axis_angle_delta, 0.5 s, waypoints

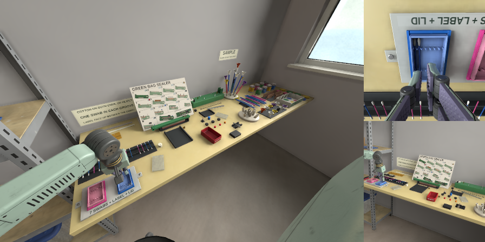R 619 30 53, 24 0 -97, 0 100 0, 8. Base. Camera 231 -44 557, 69 -41 -59, -51 -86 0

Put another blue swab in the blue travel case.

position: 13.0 9.9 -0.1; rotation: -0.82 -0.57 0.07 0.2; gripper: 0.9
base: 0.0 0.0 0.0
